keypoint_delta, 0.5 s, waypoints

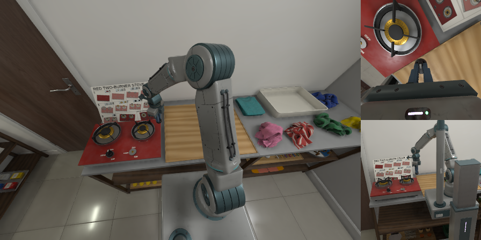R -138 579 481, 0 100 0, 37 0 93, 11. Base. Camera 759, 0 78 63, 100 0 0

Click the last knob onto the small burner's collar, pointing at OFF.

R425479410495500515505500481 B500500500
